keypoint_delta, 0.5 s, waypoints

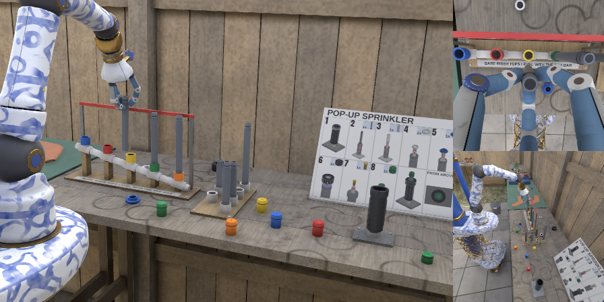R -301 306 1506, 12 93 35, 68 18 -71, 16, tips 0 -15 146, 15 9 146, -14 9 145. Base. Camera 581, 1 28 96, 100 -3 0

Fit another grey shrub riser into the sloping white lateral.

R505512522515500496496495517t500515492i480487488m517489489 B500500500
